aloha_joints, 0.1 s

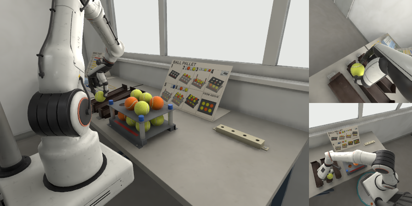R joints -38 24 100 31 58 -111, 435 462 117, 1 1 -100, -26 97 0, 33, tips 21 29 177, 22 105 178, 9 61 93, -14 58 83, -30 58 75. Torso joints 474. Base. Camera -85 -450 436, 69 63 -37, 66 -75 -4
[-0.665, 0.415, 1.738, 0.538, 1.017, -1.942, 0.24, 0.021, 0.029, 0.177, 0.022, 0.105, 0.178, 0.009, 0.061, 0.093, -0.014, 0.058, 0.083, -0.030, 0.058, 0.075, 0.474, 0.000, 0.000, 0.000]

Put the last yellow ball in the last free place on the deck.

[-0.602, 0.326, 1.803, 0.481, 1.107, -2.001, 0.13, 0.022, 0.038, 0.175, 0.023, 0.095, 0.177, 0.009, 0.062, 0.091, -0.015, 0.059, 0.080, -0.030, 0.059, 0.073, 0.474, 0.000, 0.000, 0.000]
